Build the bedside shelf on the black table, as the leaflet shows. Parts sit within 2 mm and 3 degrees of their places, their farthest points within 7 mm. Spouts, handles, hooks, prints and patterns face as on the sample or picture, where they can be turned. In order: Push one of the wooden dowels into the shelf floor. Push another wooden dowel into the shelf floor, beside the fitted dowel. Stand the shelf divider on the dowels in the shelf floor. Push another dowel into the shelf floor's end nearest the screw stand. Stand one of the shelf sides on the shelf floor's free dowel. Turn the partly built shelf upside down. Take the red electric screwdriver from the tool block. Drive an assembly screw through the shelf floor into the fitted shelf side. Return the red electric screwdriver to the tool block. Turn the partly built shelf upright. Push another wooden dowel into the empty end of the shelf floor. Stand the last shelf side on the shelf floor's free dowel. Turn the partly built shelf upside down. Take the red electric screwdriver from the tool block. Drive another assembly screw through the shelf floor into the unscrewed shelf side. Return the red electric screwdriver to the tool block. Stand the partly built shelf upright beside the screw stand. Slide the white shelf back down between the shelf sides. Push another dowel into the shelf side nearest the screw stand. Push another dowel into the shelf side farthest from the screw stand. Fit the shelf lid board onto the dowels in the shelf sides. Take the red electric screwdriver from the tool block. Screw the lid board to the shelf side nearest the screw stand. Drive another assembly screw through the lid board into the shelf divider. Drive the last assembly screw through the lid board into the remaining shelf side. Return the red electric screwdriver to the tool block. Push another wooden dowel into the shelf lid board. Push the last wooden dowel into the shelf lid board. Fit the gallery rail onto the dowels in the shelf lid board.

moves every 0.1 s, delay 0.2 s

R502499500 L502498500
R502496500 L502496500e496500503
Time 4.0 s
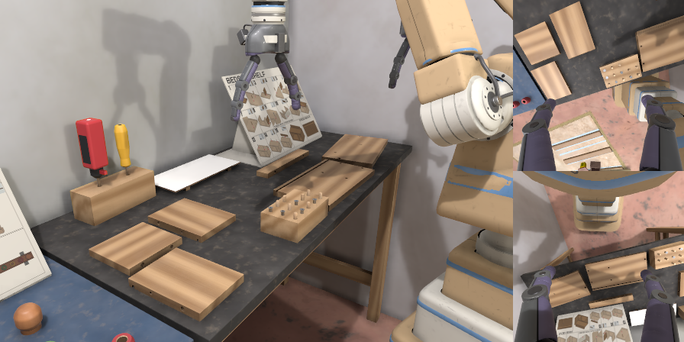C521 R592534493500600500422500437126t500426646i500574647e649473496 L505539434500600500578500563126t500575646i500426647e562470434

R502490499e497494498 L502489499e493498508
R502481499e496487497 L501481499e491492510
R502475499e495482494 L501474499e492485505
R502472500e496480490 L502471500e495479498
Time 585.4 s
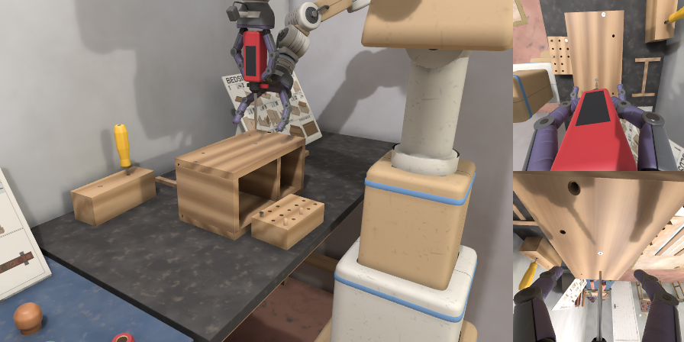C521 R501558483463575445583499444110t500437646i500563646e570482548 L498529479497600500418498557034t500523644i500472645e490435431

hold
L499498492
L496497484500501500500
L491497472
L487497461500502500500
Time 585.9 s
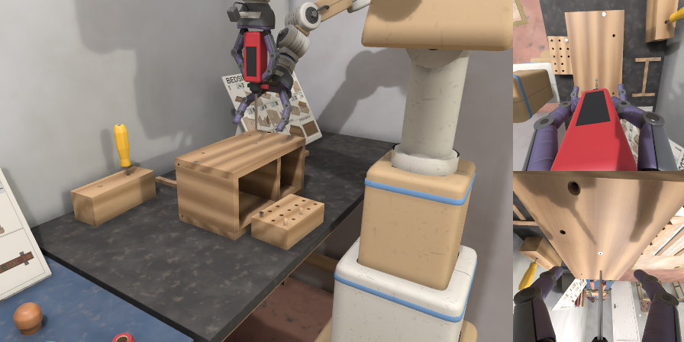C521 R501559483463575445583499444110t500437646i500563646e570482548 L498529478497600500418498557034t500523644i500472645e488435429

L484498450500502500500
L482497444500502500500e478493452
L481497441500502500500e481493447
L481497441499503500500e485496446
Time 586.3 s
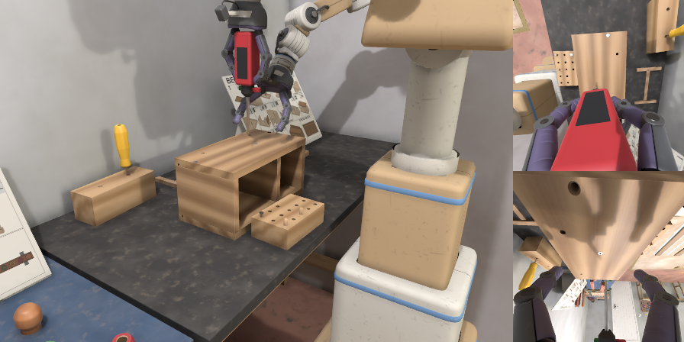C521 R501559483463575445583499444110t500437646i500563646e570482548 L492529460497600500419497559034t500523644i500472645e478433412

L481497440e488499442
L482497442499502500500e493500442
L483497444499502500500e498502443
L484497448499502500500e502505445
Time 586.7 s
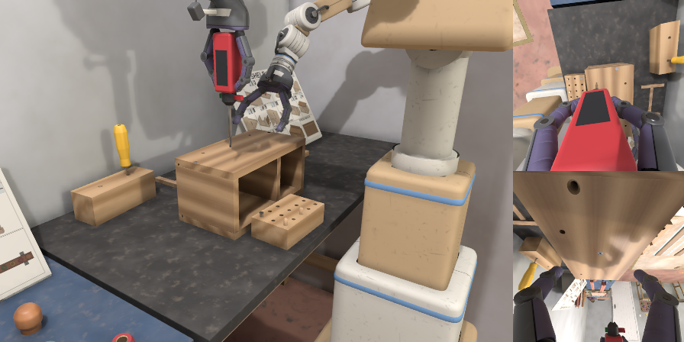C521 R501558483463575445583499444110t500437646i500563646e570482548 L483528436497600501421497561034t500523644i500472645e473432387

L487497458499502500500e504507455
L491497469499502500500e505505468
L495497483e504501483
L499497492
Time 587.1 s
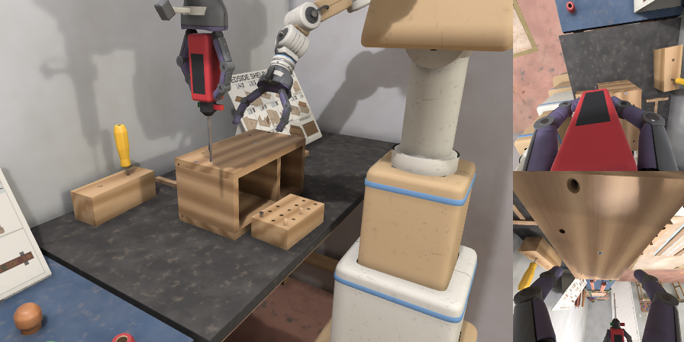C521 R501558483463575445583499444110t500437646i500563646e570482548 L476528415497600501423497564034t500523644i500472645e475434366

L500497498
hold
L502498500
hold
